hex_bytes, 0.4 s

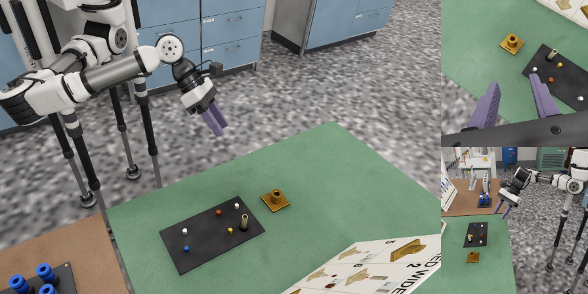R 13 497 616, 56 76 -32, -25 -21 -94, 40. Camera 1496, 2 68 74, 100 -3 0

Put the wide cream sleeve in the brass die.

75AB17B145B5947C95A27
